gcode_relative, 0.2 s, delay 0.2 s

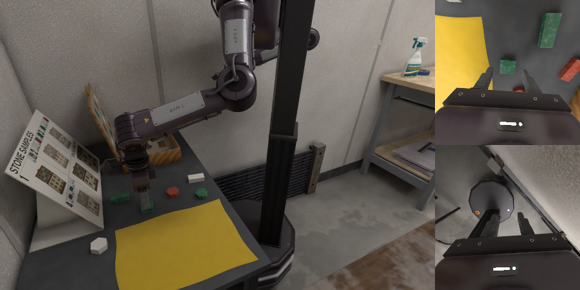R 173 -196 917, 0 0 -100, 0 -100 0, 44. L 284 489 852, 0 0 -100, 57 -82 0, 64. Base. Camera -116 992 1393, 25 -83 -50, -96 -29 -1

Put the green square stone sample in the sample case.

T2 G91 G1 X0.6 Y-0.2 Z-12.9 A0.0 B-0.2 C0.0 S64.1
